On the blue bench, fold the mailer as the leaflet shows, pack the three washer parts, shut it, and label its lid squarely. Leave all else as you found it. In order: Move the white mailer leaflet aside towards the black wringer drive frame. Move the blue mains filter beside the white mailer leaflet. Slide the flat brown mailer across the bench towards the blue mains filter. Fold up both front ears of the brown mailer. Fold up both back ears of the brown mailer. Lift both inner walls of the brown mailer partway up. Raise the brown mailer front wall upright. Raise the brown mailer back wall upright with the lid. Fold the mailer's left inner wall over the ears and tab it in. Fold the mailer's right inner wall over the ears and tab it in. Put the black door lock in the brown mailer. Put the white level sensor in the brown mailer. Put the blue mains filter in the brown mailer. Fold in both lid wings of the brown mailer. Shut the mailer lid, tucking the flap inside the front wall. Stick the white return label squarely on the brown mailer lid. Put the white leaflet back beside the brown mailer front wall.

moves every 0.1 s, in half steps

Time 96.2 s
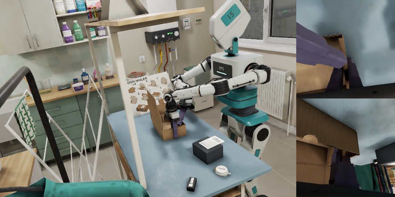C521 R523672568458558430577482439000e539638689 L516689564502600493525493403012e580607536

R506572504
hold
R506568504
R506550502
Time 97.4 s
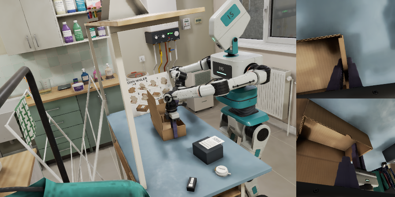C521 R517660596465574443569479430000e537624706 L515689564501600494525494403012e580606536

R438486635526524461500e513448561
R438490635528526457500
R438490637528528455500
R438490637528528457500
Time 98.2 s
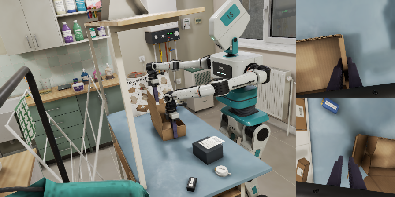C521 R492662650504598481525481405016e540612717 L515689564501600494525494403012e580606536

R491576514e502518500
R506546466500500500500
R515506435498500500510
R515484429494502498500
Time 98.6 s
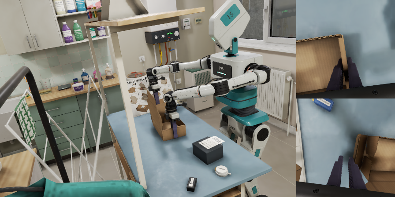C521 R495668640505598480524480405016e538615711 L515689564501600494525494403012e580606536

R515480433488500497522
R515488435484500497500
R515500433484500497534
R515514435490500496500
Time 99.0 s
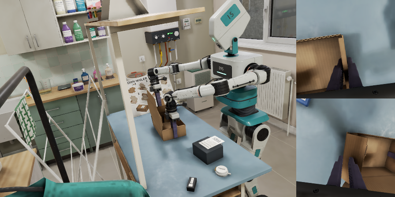C521 R498666627507595471524470408021e537616708 L515689564501600494525494403012e580606536

R513524441
R512534449506500502500e490504460
R508540458512500503500e490502454
R503542474518500503500e490500450
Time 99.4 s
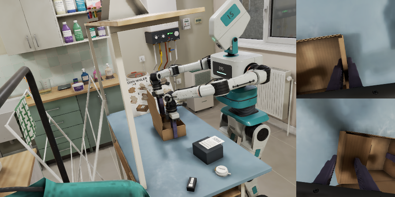C521 R501674617506597478524478406050e534618696 L515689564501600494525494403012e580606536

R501540488522500505500
R500540496526500507500
R500542500526500507494
R498542504522500505500
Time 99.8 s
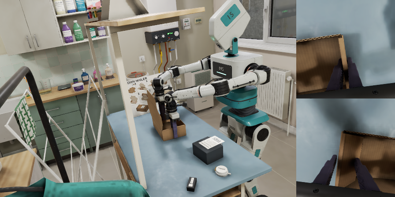C521 R501681616501600495525494403050e533618688 L515689564501600494525494403012e580606536

R496538506516500503487
R496534508
R494530510502500500485
R494520510
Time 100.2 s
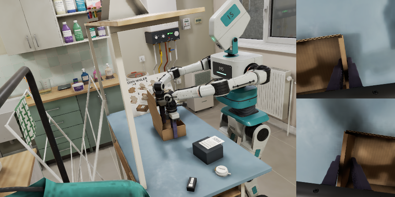C521 R501688618500600500525500403029e533620685 L515689564501600494525494403012e580606536

R496510508500500500487
R496504508
R496502504500500500492
R496502506
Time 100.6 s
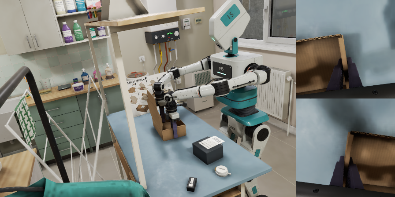C521 R500688620500600500525500403009e533620687 L515689564501600494525494403012e580606536

R498502502500500500495
R498502502500500500495
R498502502502500500500
R496504504512500503500
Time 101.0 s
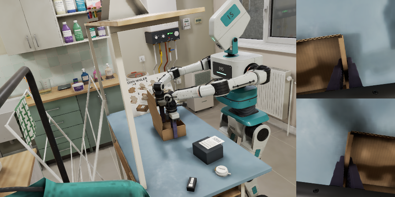C521 R500688620500600501525501403009e533620687 L515689564501600494525494403012e580606536

R496506506520500505500
R496514506520500505500
R496522506514500503495
R498524504512500503494
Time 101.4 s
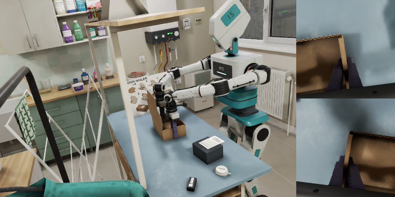C521 R500688620499600506525506403011e533620684 L515689564501600494525494403012e580607536

R498524504510500504494
R498524504510500502494
hold
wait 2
L502508500502500498500e502494498
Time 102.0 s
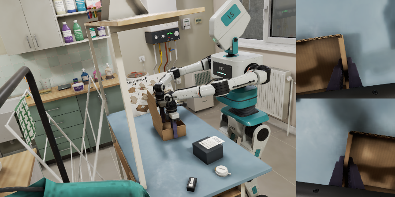C521 R500688620499600506525506403011e533620684 L515689564501600494525494403012e580607536

L502504502512500499514
L502502500508500500500
hold
hold
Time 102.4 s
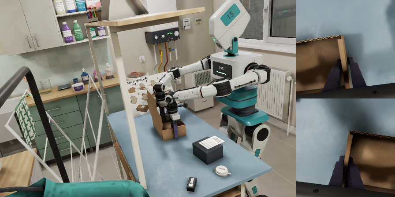C521 R500688620499600506525506403011e533620684 L516690565500600500525500403026e582606533

L496496498
L496468498
L496434498
L498412498
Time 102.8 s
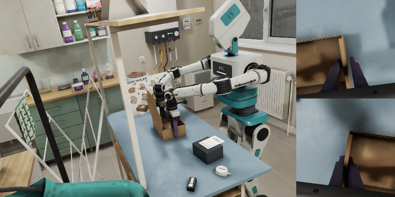C521 R500688620499600506525506403011e533619684 L516682565500600500525500403026e582603532

L498406504500502502500
L499422532505512516500e521450479
L503444568510522534474
L507470600512528544500
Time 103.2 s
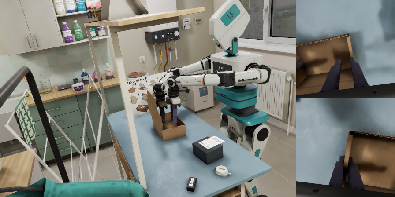C521 R500688620499600506525506403011e533620684 L516664572486599504516506401026e587593527

L508488624514530549500
L506500634514532551500
L498506634516534553500e498514498
L478522629516534551500
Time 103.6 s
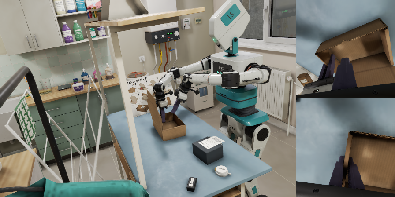C521 R500688620499600506525506403011e533620684 L518662601452585521487516402000e589593524

L461534620514532547500
L460536592512524538500
L469528559509516526500
L481516527505508514500
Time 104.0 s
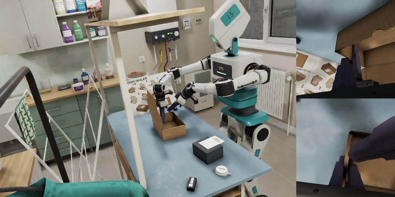C521 R500688620499600506525506403011e533620684 L511668622435566538464518408000e584607529

L490508506
hold
L496504498500500500500
L496504498
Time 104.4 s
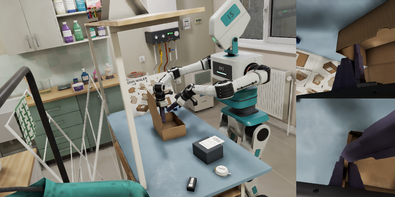C521 R500688620499600506525506403011e533620684 L510669623434564539463517409000e584609529

L496506498
L496514498
L496522498e500508500
L498530496e498514504
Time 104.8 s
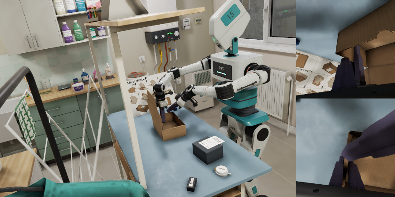C521 R500688620499600506525506403011e533620684 L510670623434564539463517409000e584610529

Re499502486 L500544494e502524504
R498524504 L502560492e500534504
L502574490e500534504
L502576492
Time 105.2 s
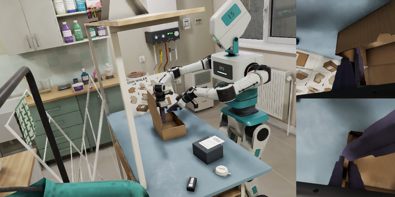C521 R500689620498600507525507403012e533619684 L510671623431560541461518410000e585613528

L502574492
hold
hold
L502552492
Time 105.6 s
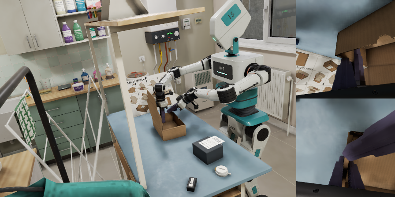C521 R500689620498600506525506403012e533619684 L510671623431559542461518410000e585614527

R498518504508500500500 L502532492
R498512502498500498500 L502506492
R496506500490500496500 L503482486493498488500
R490504492496498498495 L508456454489496486500e511422485
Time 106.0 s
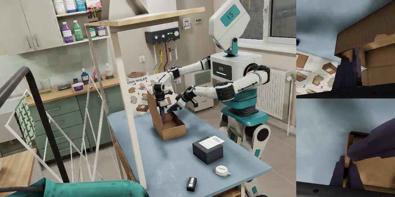C521 R500689620500600499525499403009e533620687 L511668620435565539463517409000e586604526

R481504477502496500495 L512440415485492483500
R470504457502492500495 L520454371481490477500
R462504448502488500500 L523470341479488473526
R468504455502490500500 L524476331479488471500e569452443
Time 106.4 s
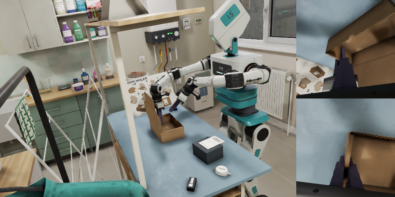C521 R494689612500600500530500405009e534619676 L515659595443578525472510405000e595592517

R479504471500492500517 L525480335479488473500e564460455
R489504486 L522482365481490475500
R496504494 L516488403483492477500
L508496450489494486500
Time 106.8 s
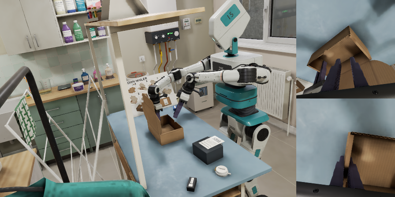C521 R491689608500600500534500406010e534619670 L519655566457590510480502402026e605586510

L501500484
hold
hold
L500502498
hold
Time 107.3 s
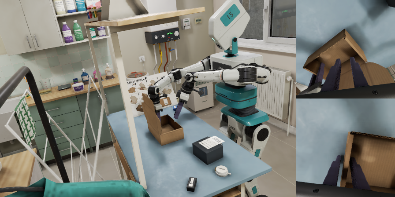C521 R491689608500600500534500406026e534619670 L519654564459591508481500402026e605585511

hold
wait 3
R502498500
R504498500
hold
